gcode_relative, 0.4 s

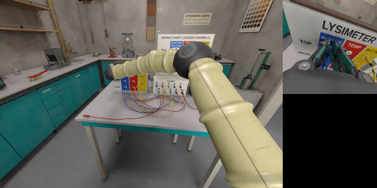R 994 249 1052, 96 -6 -27, -6 -100 1, 12. Base. Camera 141 9 1319, 88 9 -47, 10 -99 0

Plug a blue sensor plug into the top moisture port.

G91 G1 X0.4 Y-0.6 Z-1.0 A-0.1 B0.2 C0.0 S22.8
